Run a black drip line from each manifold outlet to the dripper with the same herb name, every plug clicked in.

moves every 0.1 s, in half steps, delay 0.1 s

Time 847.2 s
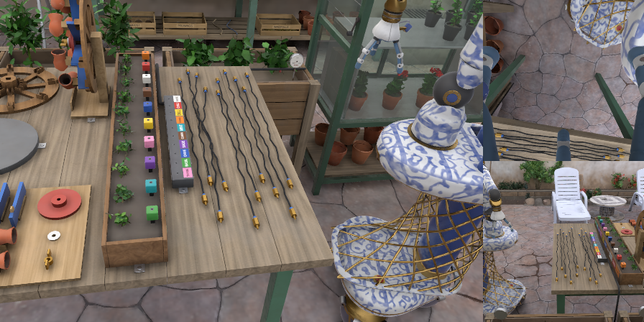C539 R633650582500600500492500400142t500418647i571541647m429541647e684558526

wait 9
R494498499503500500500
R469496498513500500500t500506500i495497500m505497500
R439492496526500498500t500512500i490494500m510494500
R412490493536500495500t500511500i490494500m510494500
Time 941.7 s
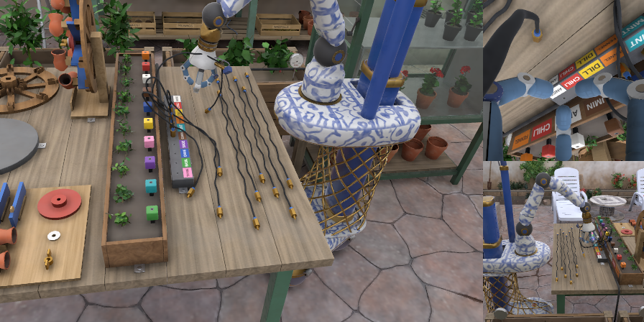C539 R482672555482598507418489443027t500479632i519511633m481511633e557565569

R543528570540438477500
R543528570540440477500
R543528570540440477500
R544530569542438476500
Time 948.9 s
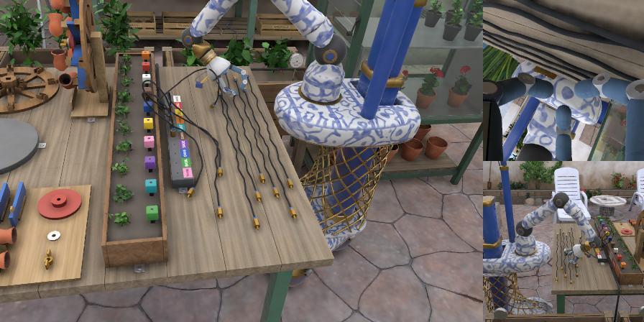C539 R517688580572564473530506595027t500479632i518511632m481511633e526588592

R532494523519486488500
R532492523519486488500
R534492522518484487500
R535492524519484486500
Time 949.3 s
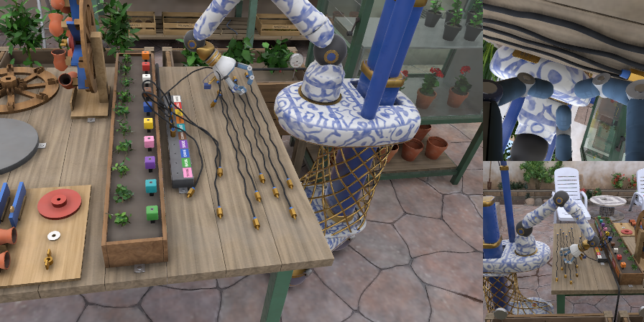C539 R525687586580560489520491598027t500479632i518511632m481511633e526587588

R532492523520484487500
R531494522517486490500
R530494520514488489500
R517496512510492493500
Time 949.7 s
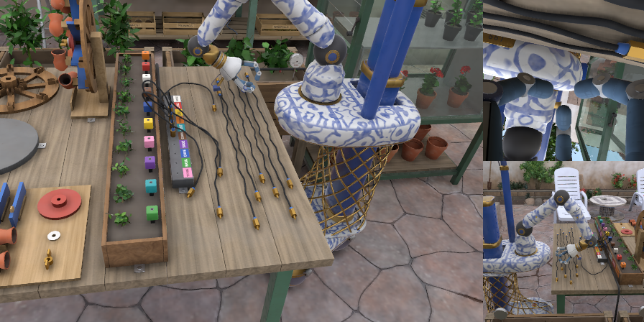C539 R532685592585553506508477597027t500479632i518511632m481511633e526587583

R505498504
hold
hold
R475498486485500514500
R448496474470500530500
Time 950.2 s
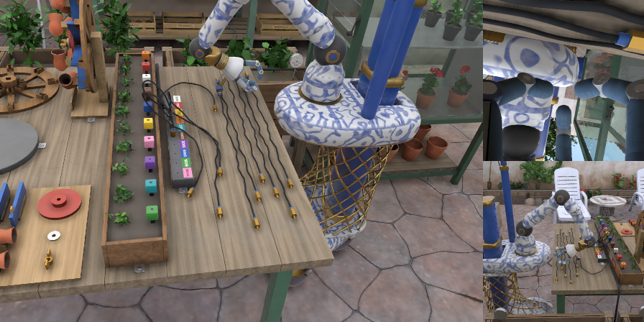C539 R534685593586550509505473596027t500479632i518511632m481511633e526587582

R433494468461500542500e533468530
R426494465456500545500
R424494465456502545500
R424494465456502545500
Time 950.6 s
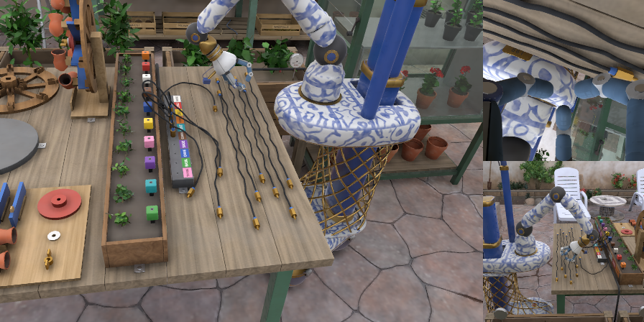C539 R520684586569572493508503600027t500479632i518511632m481511633e532581587

R425496464455502546500
R429500466455502546500
R440514470457500550500
R456530471460500550500
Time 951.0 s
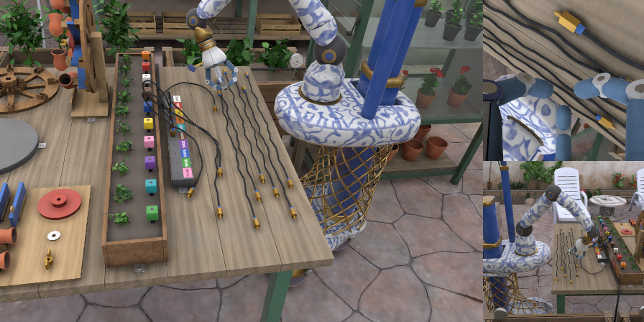C539 R503684577543584466502537593027t500479632i518511632m481511633e537578594

R476542478469500546500
R493544488479502538500
R501528494488502521500
R503510498496502508500
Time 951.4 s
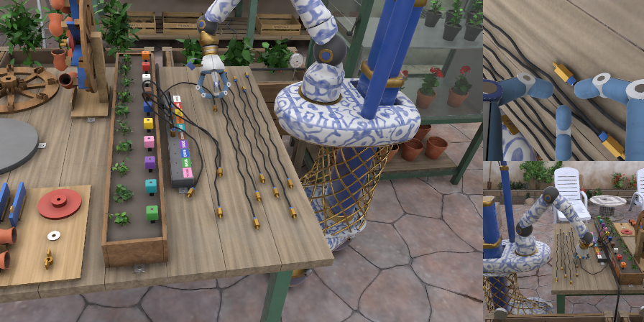C539 R496692571516583446485556581027t500479632i518511632m481511633e539579603

hold
R500500500
R499500498503500500500
R504500485512504503500
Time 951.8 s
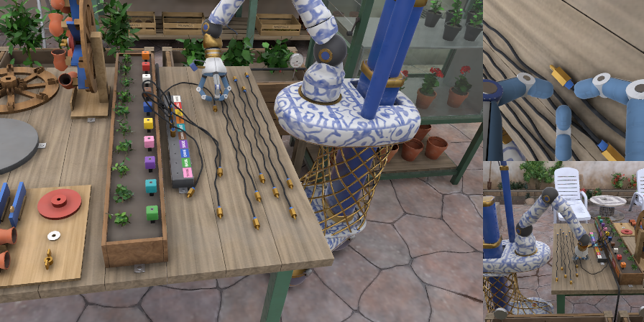C539 R496693571512582444484557581027t500479632i518511632m481511633e539579604

R506502471524508505500
R503510470524508505500
R496516478518510504500
R479512488510516503500
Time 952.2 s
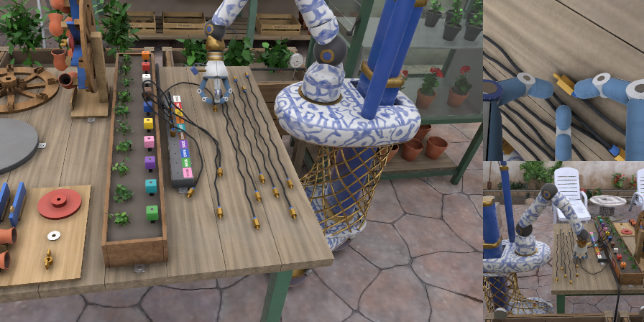C539 R497695566508589455486545588027t500479632i518511632m481511633e541575597

R461504494504524502500
R450500497500528500500
R454500499497526500500
R477498510488516501500
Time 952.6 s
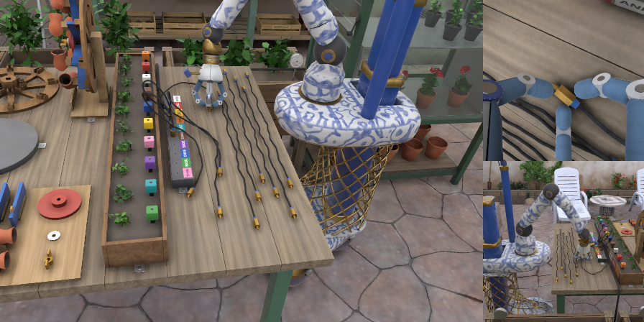C539 R489697564500591459501541591027t500479632i518511632m481511633e539576594

R500494517475506504500
R511494522472500503500e507516570
R509494518477500502500e507514560
R504496509484500502500e504508532
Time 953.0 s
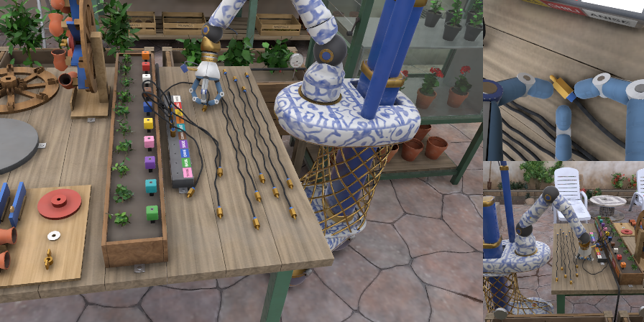C539 R487696567496584446506554584027t500479632i518511632m481511633e539578603

R502498503e500504510
R500500500500500500500e501500502
R500500500
hold
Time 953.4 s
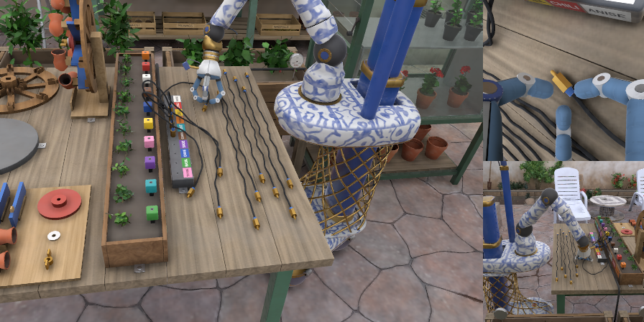C539 R487695568495581441506559580027t500479632i518511632m481511633e539580607

R500498500503498500500
R499494496512486503500
R498490491524474505500
R498488487535464506500
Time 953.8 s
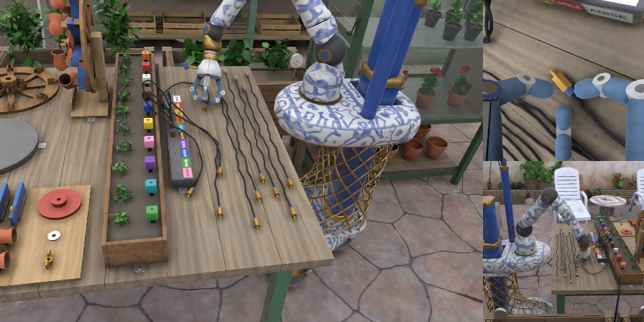C539 R487695568497583444502556583027t500479632i518511632m481511633e540579605

R498486487542458509500
R498486484544454509500
R497488482543452508500
R497488482544452505500
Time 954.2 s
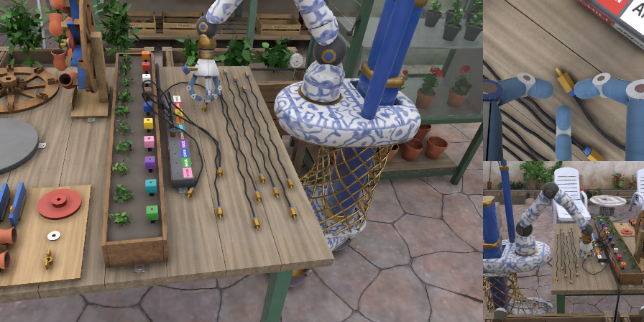C539 R487692566504595470472530591027t500479632i518511632m481511633e541574590

R498490481545452504500
R500492480546452501500
R497496480543452498500
R497498482536458495500
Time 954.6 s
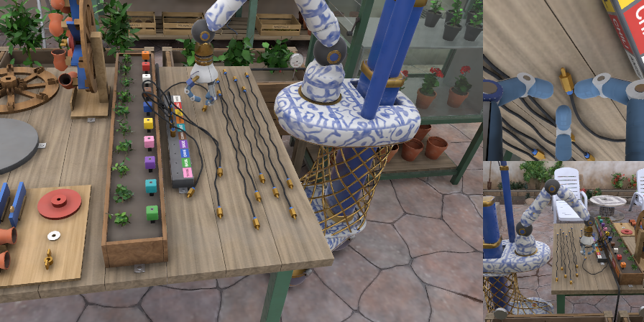C539 R487690563506600505439500579027t500479632i518511632m481511633e542573574

R499500486529468496500
R501500492518484497500
hold
hold
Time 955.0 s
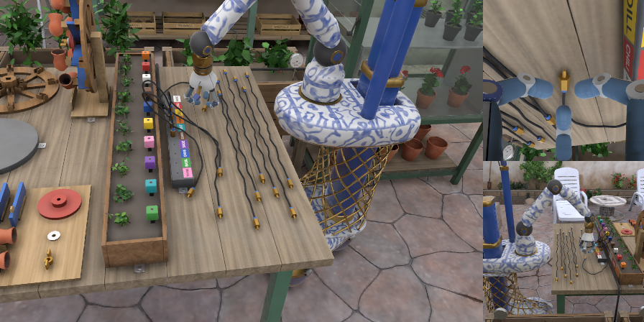C539 R487690561504596527422486561027t500479632i518511632m481511633e541576565

R504512515
R506522531
R506524538
R505526534
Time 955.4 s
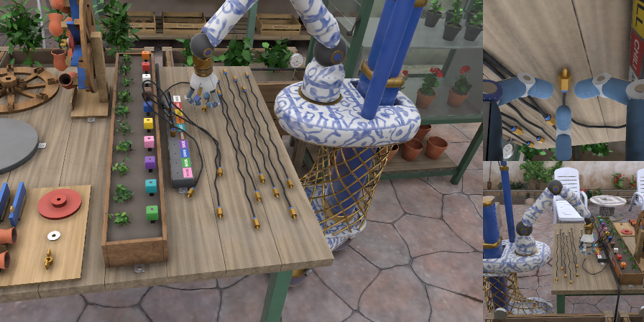C539 R487693564504596528422486561027t500479632i518511632m481511633e540576566

R504526519
R500524507
R501514502
R500504500
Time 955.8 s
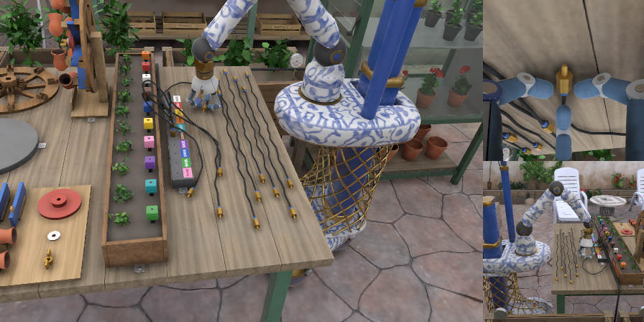C539 R488698569505596527422486561027t500479632i518511632m481511633e537578566

hold
hold
Rt500502500i498499500m503498500
Rt500505500i496497500m505497500
hold
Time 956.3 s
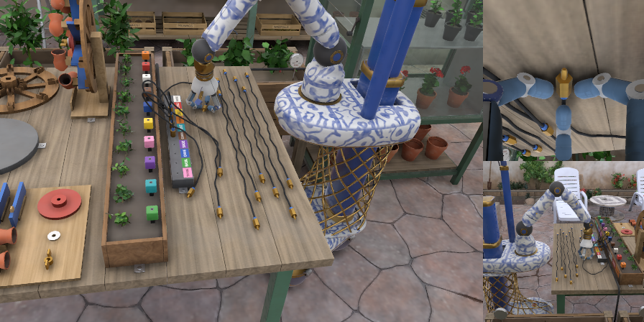C539 R488699569504596527422486561026t500480632i518511632m482511633e537578566

Rt500504500i496497500m505497500
Rt500504500i496498500m505497500
Rt500499500i499500500m505497500
Rm505497500
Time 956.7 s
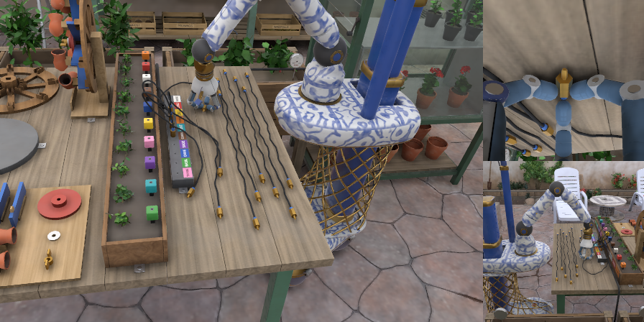C539 R488699569504596527422486561015t500485633i514508633m488507633e537578566

Rt500500499i499499499m501499499
Rt500504498i496497497m503498497
Rt500505498i494496497m504498496
Rt500505497i494496496
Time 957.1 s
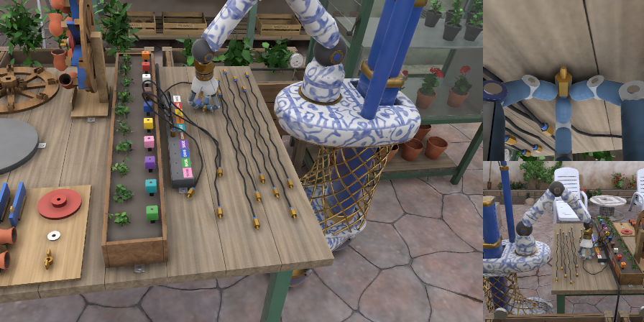C539 R488699569504596527422486561012t500484633i513508633m491505632e537578566

Rt500505497i494495496m505497497
Rt500506497i493495495
hold
hold
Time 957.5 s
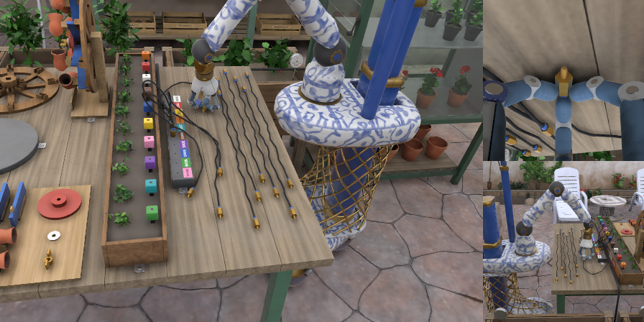C539 R488699569504596527422486561009t500485633i512508632m494504630e537578566

Rt500506496i496494497
hold
R498498504t500506497m503498498
R489488518i497493497
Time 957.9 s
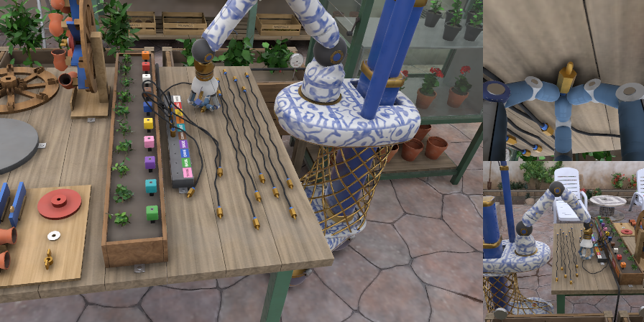C539 R488699569504596527422486561004t500487632i509508631m495502629e537578566

R478482534499498498500t500507496i496493497m504498498
R474496539i494496496
R476512535500498500500t500505497i493497496m505497497
R486512521t500503502i498500503m501500503
